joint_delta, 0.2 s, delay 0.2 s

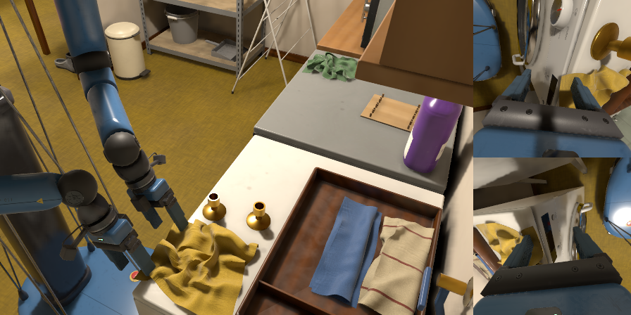R joints -38 -18 104 -17 -67 -48, 366 -68 845, 43 0 -90, -90 0 -43, 81. L joints -38 -17 104 -17 -67 -48, 367 65 845, 43 0 -90, 90 0 43, 80. Torso joints 795. Base. Camera 790 -402 1610, -34 66 -67, 89 46 0

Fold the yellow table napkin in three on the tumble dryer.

R496496499502499504499 L502501498503497497499 B500500500
